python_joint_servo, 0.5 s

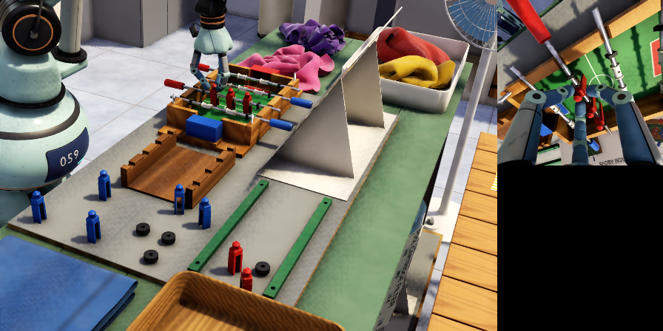R joints -51 19 122 -21 32 37, 252 315 98, 8 0 -100, 86 51 6, 22, tips 0 -19 146, 16 9 146, -16 10 146. Torso joints 230. Base. Camera 885 -962 726, -32 79 -52, 91 41 6
arm.servo_j([-0.891, 0.326, 2.124, -0.364, 0.567, 0.649])
arm.gripper.move(0.022)
arm.move_thumb(0.000, -0.019, 0.146)
arm.move_index(0.016, 0.009, 0.146)
arm.move_middle(-0.016, 0.010, 0.146)
torso.move(0.230)
base.move(0.000, 0.000, 0.000)

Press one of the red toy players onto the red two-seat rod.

arm.servo_j([-0.745, 0.211, 2.154, -0.288, 0.627, 0.460])
arm.gripper.move(0.024)
arm.move_index(0.017, 0.010, 0.146)
arm.move_middle(-0.018, 0.011, 0.147)
